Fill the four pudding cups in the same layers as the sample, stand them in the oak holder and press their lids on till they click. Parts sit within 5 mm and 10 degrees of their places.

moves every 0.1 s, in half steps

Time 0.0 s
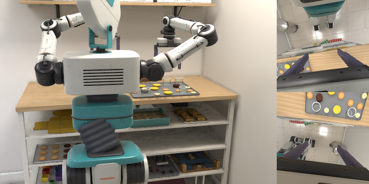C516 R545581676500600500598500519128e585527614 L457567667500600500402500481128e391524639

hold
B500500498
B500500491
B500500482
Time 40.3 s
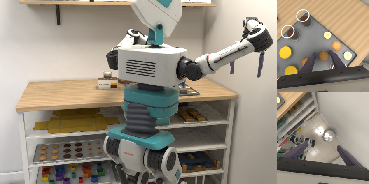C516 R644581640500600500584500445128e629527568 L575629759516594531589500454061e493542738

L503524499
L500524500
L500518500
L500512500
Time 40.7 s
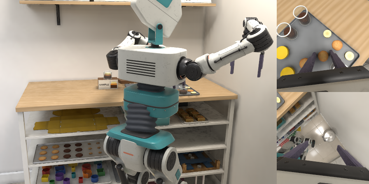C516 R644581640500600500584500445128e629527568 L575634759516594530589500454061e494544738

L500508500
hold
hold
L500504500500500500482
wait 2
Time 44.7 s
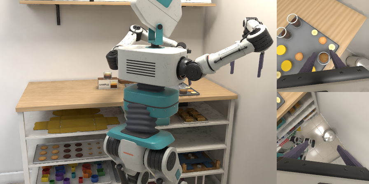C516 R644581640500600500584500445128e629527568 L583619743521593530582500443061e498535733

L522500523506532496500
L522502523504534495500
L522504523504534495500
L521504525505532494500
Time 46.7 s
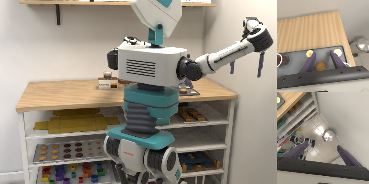C516 R644581640500600500584500445128e629527568 L593628758549586511522500403061e488553743

L447498506
L454506505
L467510505
L484508501
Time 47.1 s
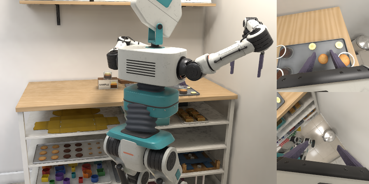C516 R644581640500600500584500445128e629527568 L584629760549586511522500403061e478553744

hold
L498500499
hold
hold
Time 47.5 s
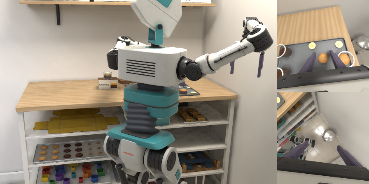C516 R644581640500600500584500445128e629527568 L583629759549586511522500403061e477553744

L493510501
L486518502
L488522501
L497522501
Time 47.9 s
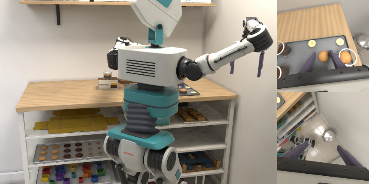C516 R644581640500600500584500445128e629527568 L581633760549586511522500403061e476555744

L500516500
L501508498
hold
hold
hold
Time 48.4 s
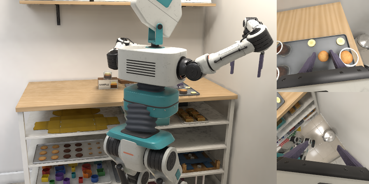C516 R644581640500600500584500445128e629527568 L581634760549586512522500403062e476556745

L500504500499500502481
hold
hold
hold
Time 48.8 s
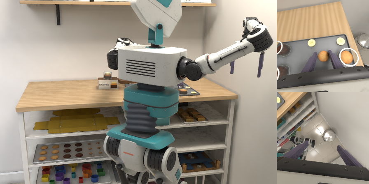C516 R644581640500600500584500445128e629527568 L581634760549587511522500403048e477555745

hold
hold
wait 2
L500484504
L500464513500496500500
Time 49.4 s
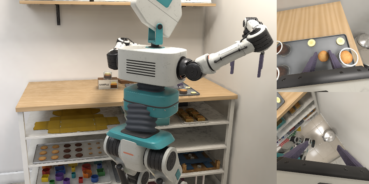C516 R644581640500600500584500445128e629527568 L581633760548587511522500403047e476555744

L501452536500490500500e500476496
L503454556500482500500
L503460580500476500500
L503464598500470500500
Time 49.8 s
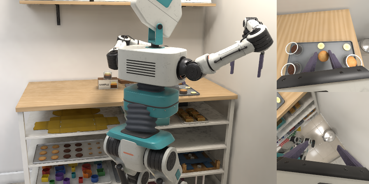C516 R644581640500600500584500445128e629527568 L582623772547587517534500406047e478551744

L505474605501466498500
L505482605503466499500
L502490591502472501500
L503496570502478501500
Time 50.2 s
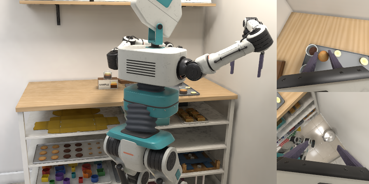C516 R644581640500600500584500445128e629527568 L583619794541587527555499417047e488553742

L502498538
L500498513503496499500
L499500502
hold
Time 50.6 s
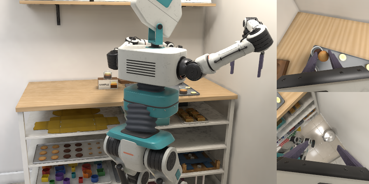C516 R644581640500600500584500445128e629527568 L583619799540587530560500420047e491554742

L501500503
L501500516500496500500
L501502531500490500500
L500504538500488500500
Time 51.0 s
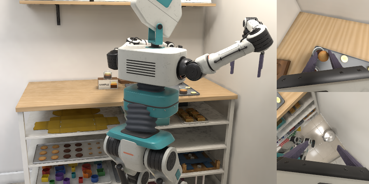C516 R644581640500600500584500445128e629527568 L583619802539587531563500422047e493555741

L500504538500490500500
L500508529502492501500
L501510518502494501500
L500508509
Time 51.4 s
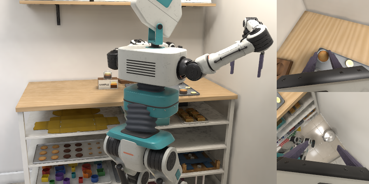C516 R644581640500600500584500445128e629527568 L583620808537587534567500426047e499558740

L500506504500498500514
hold
L501500498
hold
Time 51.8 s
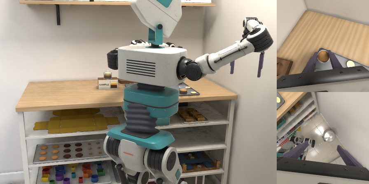C516 R644581640500600500584500445128e629527568 L583621809536587534568500427049e500558739

hold
hold
hold
hold
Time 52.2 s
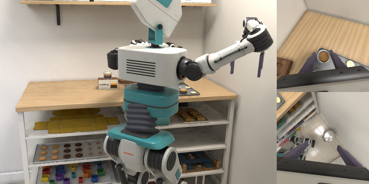C516 R644581640500600500584500445128e629527568 L583621809536587534568500427061e500558739

hold
L493492490
L486486478499500502500
L473488459497500503500
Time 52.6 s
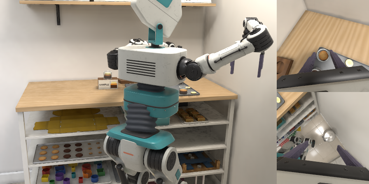C516 R644581640500600500584500445128e629527568 L582620807536587534568500427061e496556741

L460494438494502504500
L451498425493500506500e430456508
L448500417492500507500
L449504415491500509500
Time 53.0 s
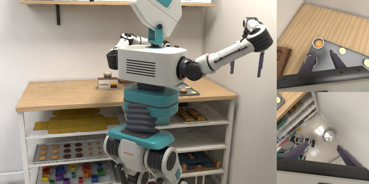C516 R644581640500600500584500445128e629527568 L572619791533589531568500427061e481547742

L448506417491500509500
L447512419492500507500
L449520419492500507500
L455528429492500507500
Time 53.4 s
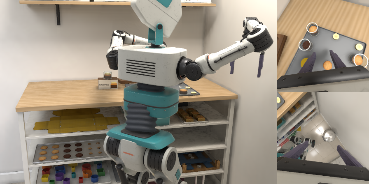C516 R644581640500600500584500445128e629527568 L560621773528592526568500427061e469543742

L464532444493500506500e475496497
L475536462
L487534476497500503500
L494522489
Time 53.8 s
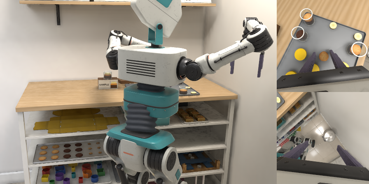C516 R644581640500600500584500445128e629527568 L555628764526594524568500427061e466544742

hold
hold
hold
L500512500
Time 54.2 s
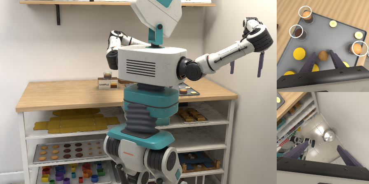C516 R644581640500600500584500445128e629527568 L555630764525594523568500427061e466544742

L500522500
L500522500
L500518500
L500514500
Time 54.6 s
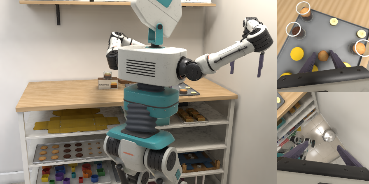C516 R644581640500600500584500445128e629527568 L554634764525594523568500427061e467546743

L500508500
L500504500500502500481
hold
L500504500500500500500
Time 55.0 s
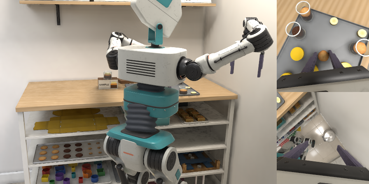C516 R644581640500600500584500445128e629527568 L554634764525594523568500426048e467546743

hold
L502504501
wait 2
L503486503
L502466510
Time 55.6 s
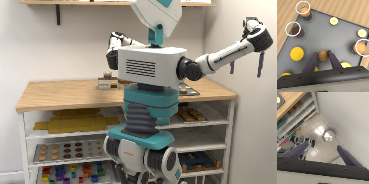C516 R644581640500600500584500445128e629527568 L555634764525594523568500426047e467546743

L503456523
L505456537
L508460559
L511464577
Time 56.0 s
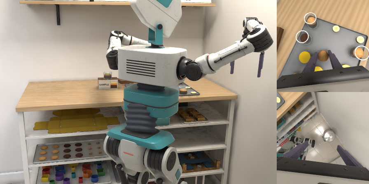C516 R644581640500600500584500445128e629527568 L556624772525594523568500426047e467544742

L514472585e530504503
L511482586e536508503
L511488573
L508494554
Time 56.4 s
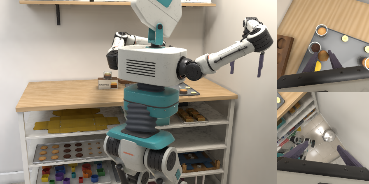C516 R644581640500600500584500445128e629527568 L558619790525594522568499426047e474546743

L504498530
L500500509
hold
hold
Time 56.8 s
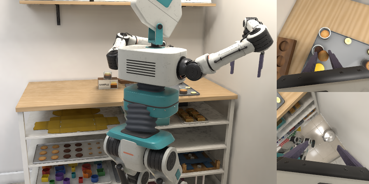C516 R644581640500600500584500445128e629527568 L559619794525594523568500426047e476547743

L503500523
L504502544
L505508542
L502512529
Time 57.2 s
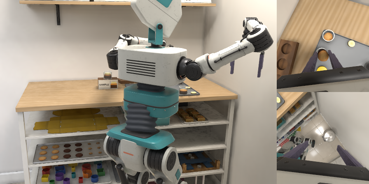C516 R645581640500600500584500445128e629527568 L559620801525594522568500426047e481550743

L502510514
L500506504501500498514
hold
hold
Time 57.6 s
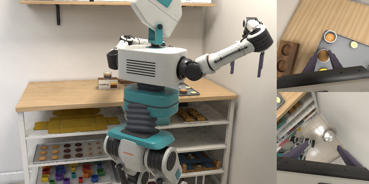C516 R644581640500600500584500445128e629527568 L560622803526594523568499426058e482552743

hold
hold
hold
hold
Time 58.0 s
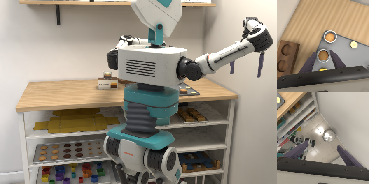C516 R644581640500600500584500445128e629527568 L560621803526594523568499426061e481552743

L491492491499502502500
L481484480498504504500
L459488459496506505500
L439498441492508507500
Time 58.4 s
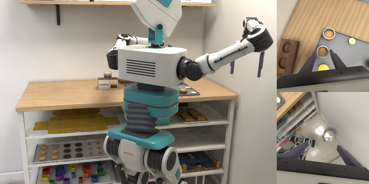C516 R645581640500600500584500445128e629527568 L555619798524595521566500425061e475549743

L430502433491512509500
L426504427491512511500e424484489
L423506423491512511500e427486486
L423506423491514511500e426494484
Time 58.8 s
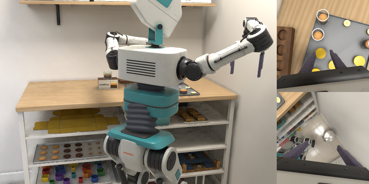C516 R644581640500600500584500445128e629527568 L539620782519597514559500419061e458546742

L422508425491514511500e431496482
L422510425491512511500
L422512425491512511500
L422512425492512512500
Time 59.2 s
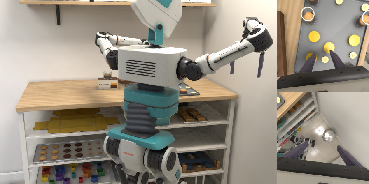C516 R644581640500600500584500445128e629527568 L522622766513599508551500414061e442546737

L421514427492512512500
L423518428492512514500
L426522431492512514500
L431526435492510512500e451522473
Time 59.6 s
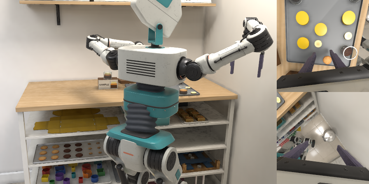C516 R644581640500600500584500445128e629527568 L505625751504600503542500409061e429551731

L446528449494508508500e466516478
L466526469498506505500
L482516485498502504500
hold
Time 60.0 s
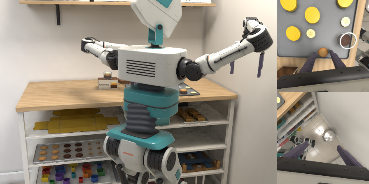C516 R644581640500600500584500445128e629527568 L497630743501600500539500408061e423555728

hold
hold
L501512498
L501524498
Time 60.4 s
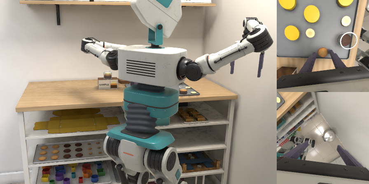C516 R644581640500600500584500445128e629527568 L496632743500600500539500408061e423555728

L500524500
L500518500
L500512500e499510502
L500508500e497514501
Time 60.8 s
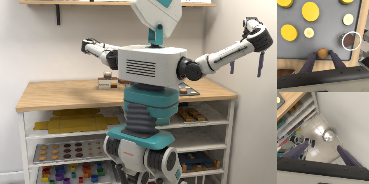C516 R644581640500600500584500445128e629527568 L496635743500600500539500408061e424556729

hold
hold
hold
L500504500498500499481
hold
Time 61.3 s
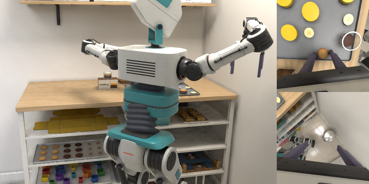C516 R644581640500600500584500445128e629527568 L496635743500600500539500408060e423557729

hold
hold
hold
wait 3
L501484498
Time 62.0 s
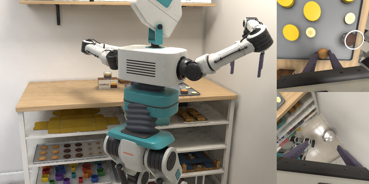C516 R644581640500600500584500445128e629527568 L497635743500600500539500408047e423557729

L502464495
L511452490500500500500
L519448482
L527452475
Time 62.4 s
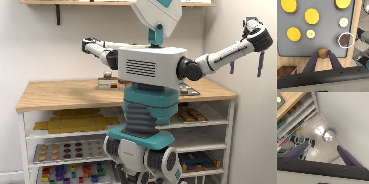C516 R644581640500600500584500445128e629527568 L499626741500600500539500408047e424555729

L534460469
L542472462
L548482458e546462519
L543492463e541468516
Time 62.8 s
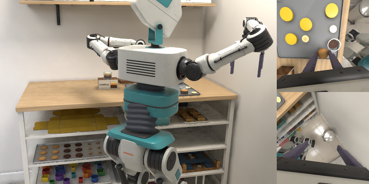C516 R644581640500600500584500445128e629527568 L508619733500600500539500408047e433548733

L534498469
L520500481
hold
hold
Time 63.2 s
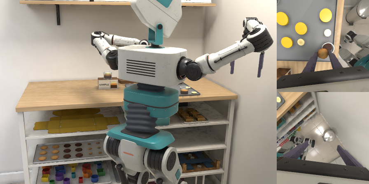C516 R644581640500600500584500445128e629527568 L512619728500600500539500408047e438545735

hold
L517504488
L531508475
L529514476
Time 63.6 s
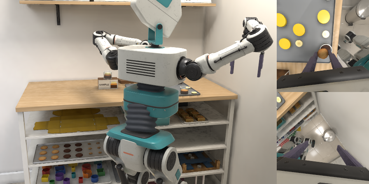C516 R644581640500600500584500445128e629527568 L516620725500600500539500408047e442544736

L517516486
L508514493
L503508497500500500514
hold
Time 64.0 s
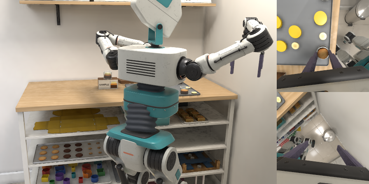C516 R644581640500600500584500445128e629527568 L518623723500600500539500408047e445544738

hold
L497500501
hold
L500500500
